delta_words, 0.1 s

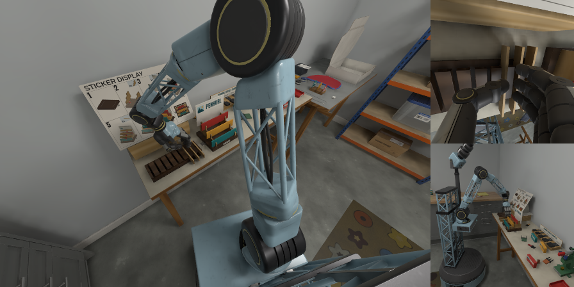R -189 591 517, 27 94 20, 75 -33 58, 8, tips 0 1 169, 30 32 178, 0 32 178, -30 32 178. Base. Camera 1508, 0 74 67, 100 0 0

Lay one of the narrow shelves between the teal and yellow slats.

R down 12 tipaway 0t500500500i500499500m500500500r500500500 B500500500
